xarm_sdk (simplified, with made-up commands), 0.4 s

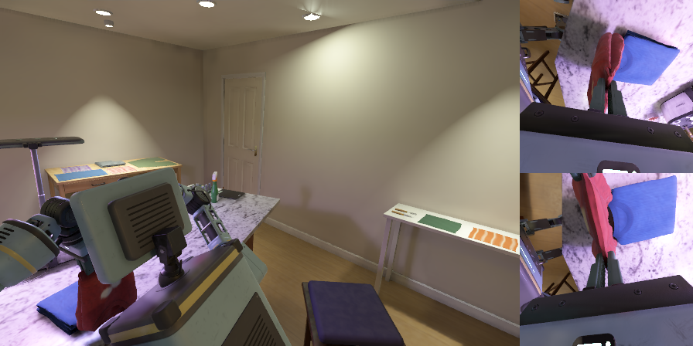R 402 -58 238, 8 19 -98, 100 0 8, 6. L 401 63 238, 7 -23 -97, 100 -1 8, 7. Base. Camera -304 505 727, 36 -90 -25, -92 -38 5
right.set_servo_cartesian([402.2, -58.4, 238.2, 175.5, -10.9, 90.6])
right.set_gripper_position(49)
left.set_servo_cartesian([400.9, 63.0, 237.6, 175.4, 13.4, 88.1])
left.set_gripper_position(54)
base.move(0.0, 0.0, 0.0)

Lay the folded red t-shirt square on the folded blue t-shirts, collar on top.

right.set_servo_cartesian([425.5, -58.3, 228.7, 175.9, -10.7, 90.2])
right.set_gripper_position(52)
left.set_servo_cartesian([425.7, 63.3, 228.1, 175.6, 13.3, 87.9])
left.set_gripper_position(53)
base.move(0.2, 0.1, 0.0)
